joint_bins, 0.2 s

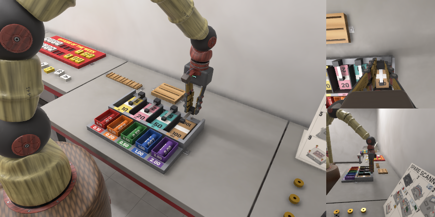R joints -7 12 31 90 1 47 -18, 591 70 78, 0 1 -100, 41 -91 -1, 23. Torso joints 191. Base. Camera 92 -507 630, 43 68 -60, 86 -51 4

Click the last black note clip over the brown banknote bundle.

129 130 130 128 128 124 127 25 128 128 128 128
